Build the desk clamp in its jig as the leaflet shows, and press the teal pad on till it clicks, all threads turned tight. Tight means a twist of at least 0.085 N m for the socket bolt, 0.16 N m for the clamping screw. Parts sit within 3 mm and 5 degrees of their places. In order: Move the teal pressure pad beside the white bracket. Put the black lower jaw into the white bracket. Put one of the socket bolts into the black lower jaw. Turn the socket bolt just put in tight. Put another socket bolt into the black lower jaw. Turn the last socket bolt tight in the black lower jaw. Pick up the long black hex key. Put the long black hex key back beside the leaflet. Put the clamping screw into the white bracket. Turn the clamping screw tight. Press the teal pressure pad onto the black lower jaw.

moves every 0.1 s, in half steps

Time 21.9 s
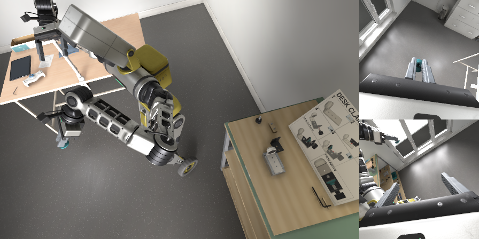C559 R348648421505560420402516506110e317671500 L373661329437571468454500589015e465654316

B523500496
B512500497
B503500500
B501500504
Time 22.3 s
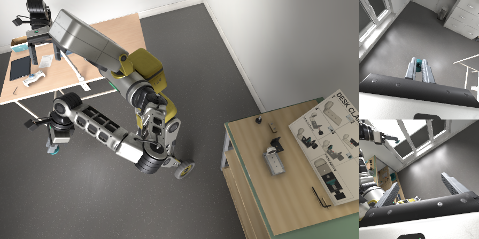C559 R343647417504560420402516507110e312671497 L368661325437571468455500589015e459654312

B503500508
B506500513
B508500518
B509500522
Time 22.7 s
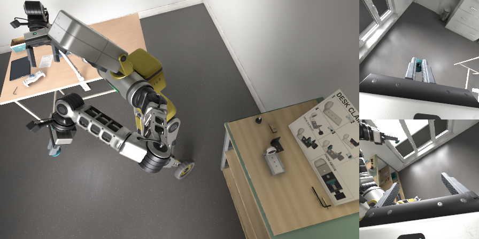C559 R343647413507559420401516503110e309671491 L370661322438571466452500588015e462654312

B510500526
B512501530
R499500498 B514501534
L502500499 B516501539
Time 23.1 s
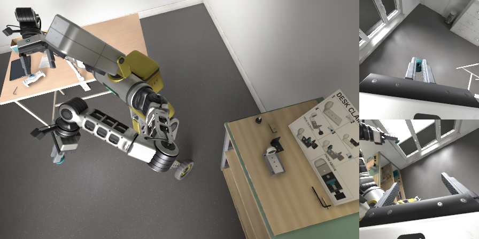C559 R341647403514559421401516495110e300671477 L376661314441570461444500583015e469654312

L502500499 B517500543
B519500547
B520501550
B522502554
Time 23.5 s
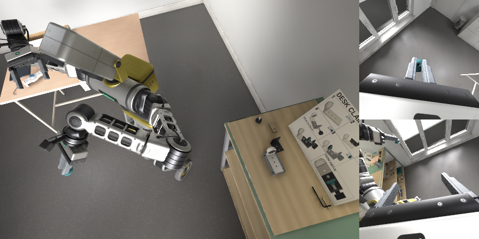C559 R340647386525559424403516481110e289671454 L387660304447570453434500575015e479654314

B523501557
B524501561
B525501564
B527502567
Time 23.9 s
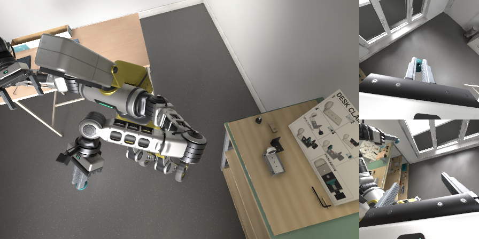C559 R342647364538559429408516464110e280671422 L403660292456570444421500562015e492654319

B528502570
R501500497 B529502573
B530502575
B531502577
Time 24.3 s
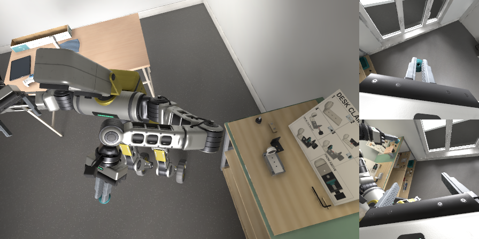C559 R349647339553559439418516445110e276671382 L425661281469570436410500543015e505654327

L502500499 B532502579
B532503581
B533503583
B534503585
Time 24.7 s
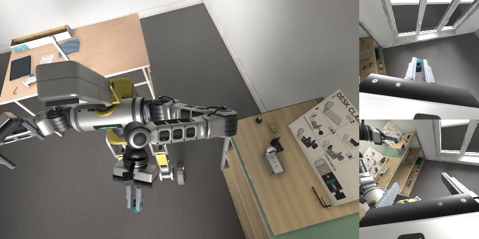C559 R364647313566559454434516427110e283671338 L452661276486570430402500520015e519654339

B534502586
B534502587
L501500502 B535503587
B535503588
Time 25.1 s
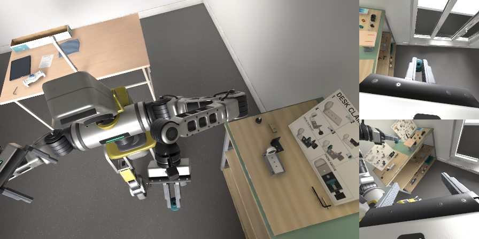C559 R386647291576559472455516412110e301671293 L480660277504570429400500494015e529655355

B535503588
B535503589
B535503588
B535503588
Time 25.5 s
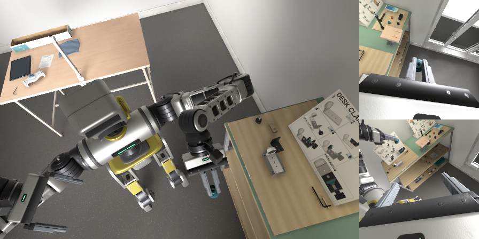C559 R414647274580559493480516403110e331671254 L509661286523570433405500468015e535655374

B535503587
B535502587
B534502586
B533503585
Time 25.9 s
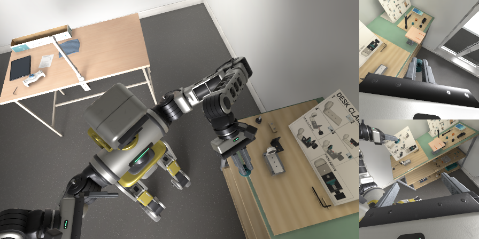C559 R444647266579559514505516401110e370671225 L533661301539570441417500445015e535655394

B533503583
B533502581
B532502579
B531502577
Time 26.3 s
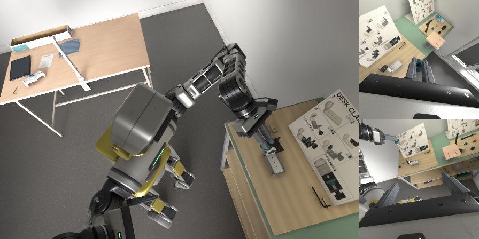C559 R474647265573559533529516406110e412671208 L552661321552571452432500426015e531655411

B529502575
B528502572
B528502570
B527502567
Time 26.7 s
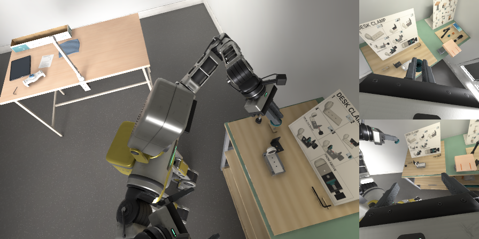C559 R500647271565559548549516414110e452671201 L563660342562570465450500413015e524655426

B526501564
L500500500 B524501560
B523501557
L499500498 B521501554
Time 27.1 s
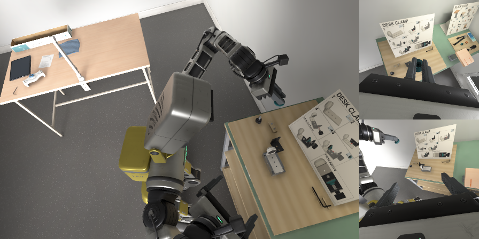C559 R521647280555559559564516425110e486671203 L570661362567570476467500406015e516655437

B520501550
B518501546
R497500499 B517501543
B516501539
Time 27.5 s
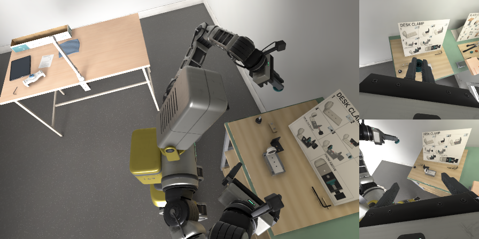C559 R535647290546559566574516434110e511671208 L572661377570571486480500402015e508654444

B514500534
B512500530
B510500526
B508500522
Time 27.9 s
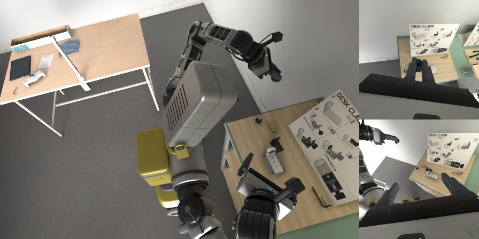C559 R543647296540559570579516441110e528671213 L572661387570571492489500401015e503654448

L500500500 B507500517
R499500498 L501500497 B505500512
B503500508
hold
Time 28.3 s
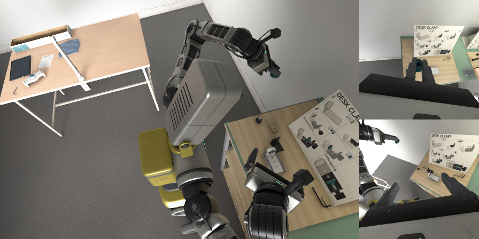C559 R547647300537559572582516445110e534671216 L573661392571571496494500400015e500654449

hold
hold
hold
hold
L499508494500504500500
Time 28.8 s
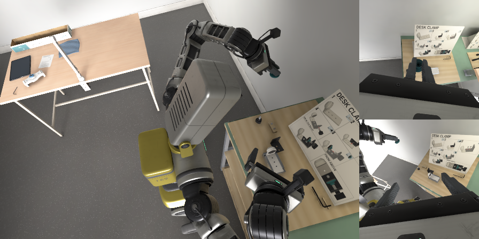C559 R547647300537559572582516445110e534671216 L572661392571571496494500400015e500654449

L498520486500508500500
L497540473500514500500
L495560459500520500500
L493578446500528500500
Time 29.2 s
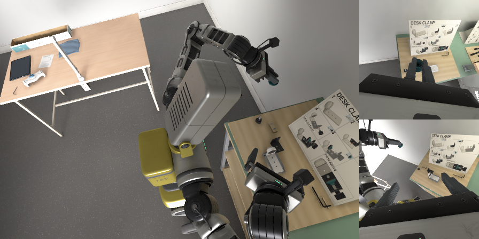C559 R547647300537559572582516445110e534671216 L572669386570570489484500401015e501658451

L492590438500532500500
L492598433498534501500
L492600433498534501500e519534503
L492598433500534500500
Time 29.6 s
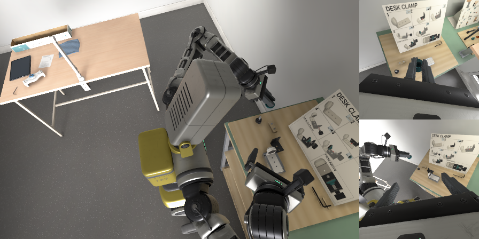C559 R547647300537559572582516445110e534671216 L570689372565571472461500408015e505665452

L490598434500536500500
L491600436500534500500
L492600438500532500500
L491600436498532501500e540544482
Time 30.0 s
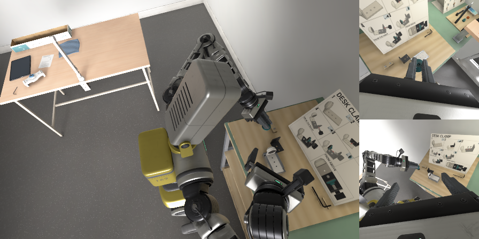C559 R547647300537559572582516445110e534671216 L569711359556571457439500421015e513675450

L491600436498532501500e539546480
L495600439500532500500e544552471
L495600439500532500500e543556468
L493600440500532500500e541552464
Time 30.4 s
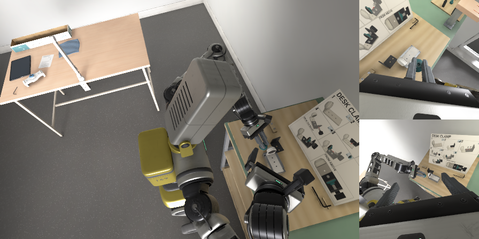C559 R547647300537559572582516445110e534671216 L567732345544571445422499438015e522685444

L492602442500530500500e537556461
L495600445500528500500e536550458
L495600450500526500500
L496592467500518500500
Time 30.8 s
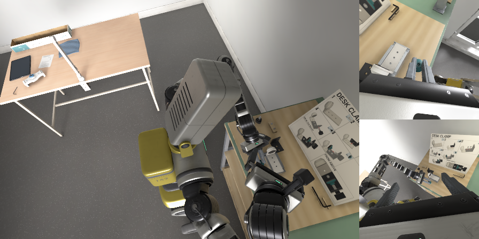C559 R547647300537559572582516445110e534671216 L565754333531571436410499456015e530697435

L499578483500510500500
L500554496
L500532500
L500514500
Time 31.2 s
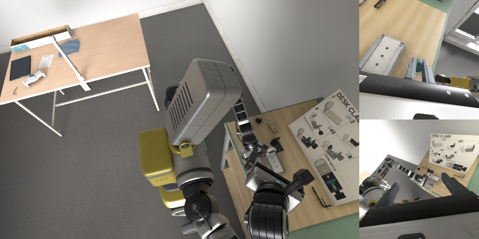C559 R547647300537559572582516445110e534671216 L565766330528571435408499460015e530704432

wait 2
L501500502
hold
L501504502499500498500
L503508503e500500500
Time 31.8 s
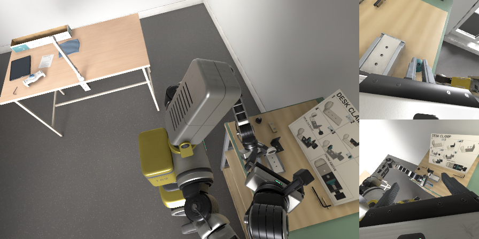C559 R547647300537559572582516445110e534671216 L565767330528570435408500460015e530705432

L503510503
L501508502
hold
L500504500500500500511
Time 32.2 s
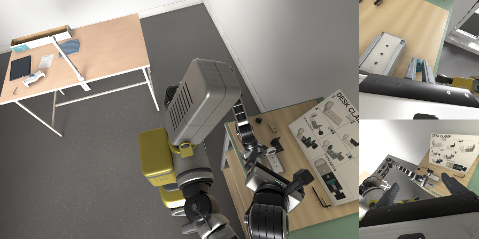C559 R547647300537559572582516445110e534671216 L566768331529570435408500460015e530706432

hold
hold
L500500500
hold
hold
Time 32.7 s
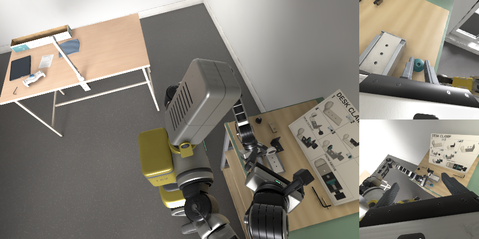C559 R547647300537559572582516445110e534671216 L565769331529570435408500460026e530706432

R506512508498502501460
R513528520495504504460
R524552540491508509460
R533572553487514510460
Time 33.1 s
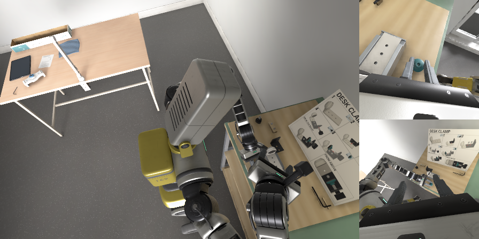C559 R551655306537564567578517440055e537671218 L565769331529570435408500460026e530706431

R538584560486516513460
R539586562486516513500
R539588563486514513500
R539588563486514513500
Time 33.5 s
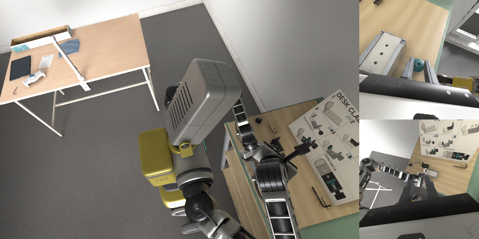C559 R559674319537575555570517430030e548670227 L565769331529570435408500460026e530706431

R539590562486516513500
R539590562485516511500
R539590562485516511500e547506571
R539590562486514513500
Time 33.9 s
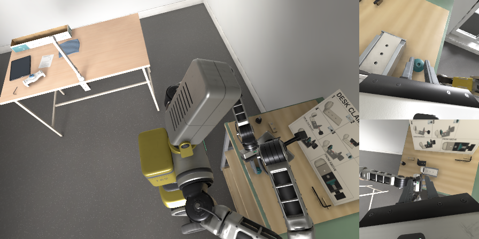C559 R567694333536583542560515421030e559672241 L565769331529570435408500460026e530706431

R538588560486514513500
R538590560485516511500
R540590559487516510500
R540590559488516512500
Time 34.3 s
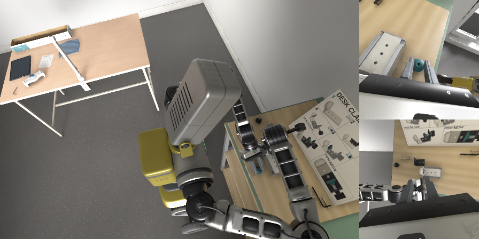C559 R575713345532590530550511414030e567677257 L565769331529570435408500460026e530706432

R539590557486514513500
R537592558485514511500
R537592558487514510500
R537590558487514510500
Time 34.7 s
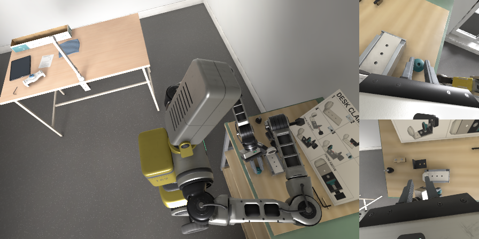C559 R583732358526595517540505408030e570684275 L565769331529570435408500460026e530706432

R538590555487514510500
R536590552489514509500
R530584542493510508500
R523572527495506504500
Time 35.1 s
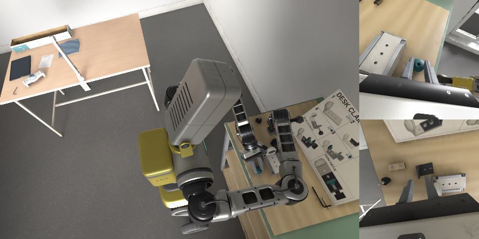C559 R589751368520598507532500405030e568693291 L565769331529570435408500460026e530706432

R517550514
R511530504500502500500
R504514500
hold
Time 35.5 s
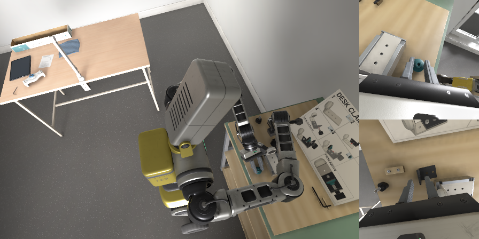C559 R591757369520598506531500405030e567697295 L565769331529570435408500460026e530706432

hold
hold
R503516501
R505530502
R505534502
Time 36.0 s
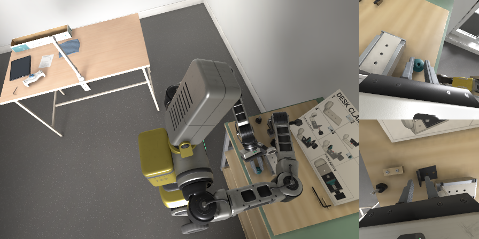C559 R592760369520598506531500405030e567698295 L565769331529570435408500460026e530706432

R505528502
R505524502
R505520502
R503514501
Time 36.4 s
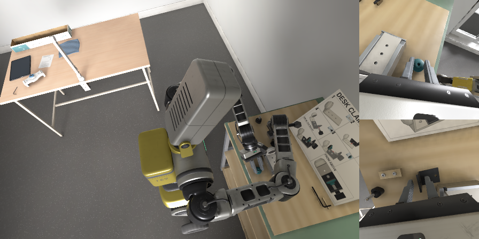C559 R593765370520598507531500405030e566701296 L565769331529570435408500460026e530706432

R502510499
R500508500
hold
R501502502
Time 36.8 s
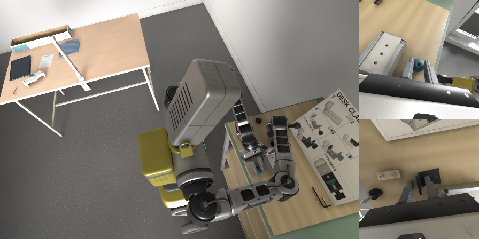C559 R593767370520598506531500405030e566702297 L565769331529570435408500460026e530706432

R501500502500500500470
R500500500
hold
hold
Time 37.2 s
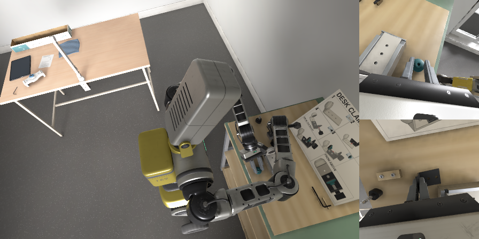C559 R593767370520598506531500405005e566702297 L565769331529570435408500460026e530706432

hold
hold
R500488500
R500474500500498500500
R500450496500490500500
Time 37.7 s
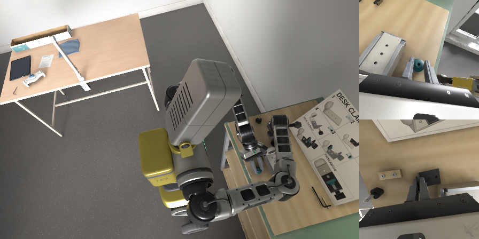C559 R593766370520598507531500405005e566701296 L566769331528570435408500460026e530706432

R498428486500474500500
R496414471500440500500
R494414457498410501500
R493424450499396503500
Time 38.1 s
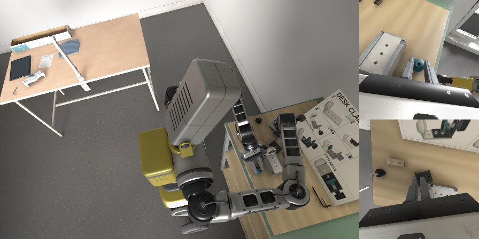C559 R592748364516598514566500425000e569692286 L565769331529570435408500460026e530706432

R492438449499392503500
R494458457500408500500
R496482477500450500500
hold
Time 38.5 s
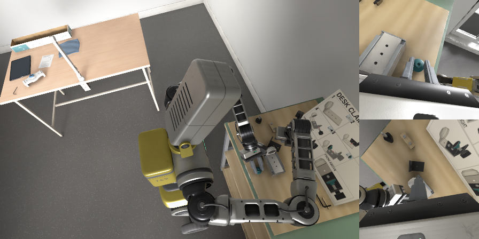C559 R591738356505598520597500477000e570689275 L565769331529570435408500460026e530706432

hold
hold
R498502501500502500530
R494508511500510500500
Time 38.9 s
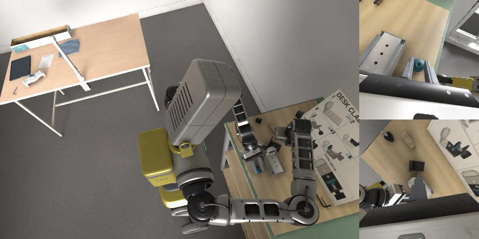C559 R591739356505598520597500477006e570689275 L565769331529570435408500460026e530706432

R486518524500520500500
R481536531500528500500
R480550533500532500500
R482560532500530500500
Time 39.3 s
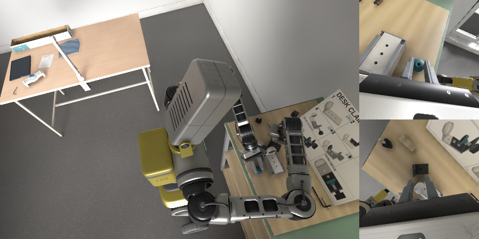C559 R587746362508598519591500459030e570692280 L565769331529570435408500460026e530706432

R484560527500524500500
R488548518500516500500
R495532509500510500500
R499516503
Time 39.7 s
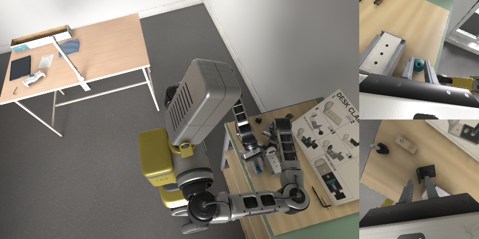C559 R585756366510598517585500447030e569697285 L565769331529570435408500460026e530706432

hold
R498500501
hold
R500502500
R502514504
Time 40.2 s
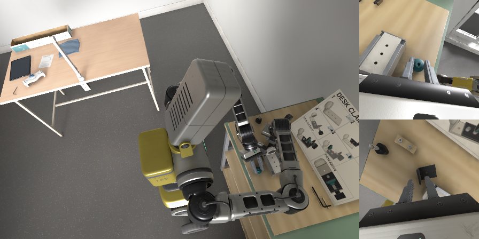C559 R585757366511598517585500447030e569697285 L565769331529570435408500460026e530706432

R502528505501502497500
R502532505
R502530505
R502524505
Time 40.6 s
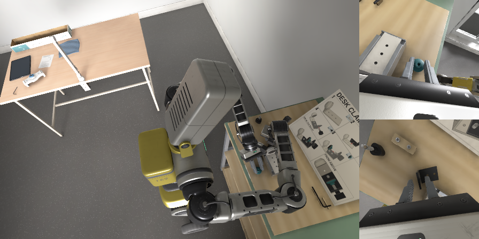C559 R585763367512598518584500446030e568700287 L565769331529570435408500460026e530706432

R502518504
R503514503
R501512502
R501508502
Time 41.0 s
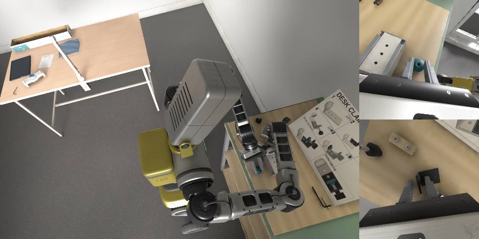C559 R586766368512598518584500446030e567702288 L565769331529570435408500460026e530706432

R500504500
R500502500
R500502500500500500470
hold
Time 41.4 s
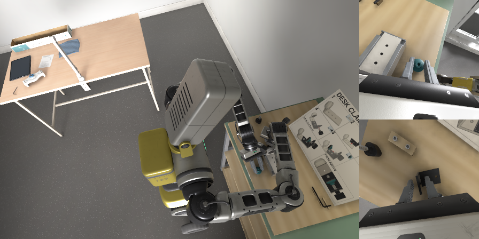C559 R586767368512598518584499446025e567702288 L565769331529570435408500460026e530706432

hold
hold
hold
hold
R500488500 L490488522
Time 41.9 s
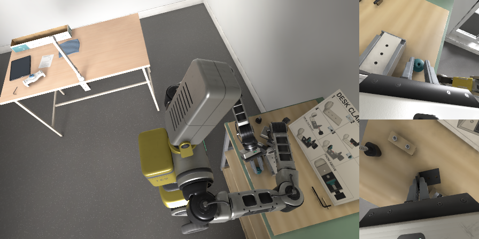C559 R586767368512598518584499446005e567702288 L565769331529570435408500460026e530706432

R500474500 L476478550
R500450500500494500500 L447476592499496503500
R497432497500480500500 L423476622498486505500e386466603
R494412487500452500500 L439460628496462515500e369466594
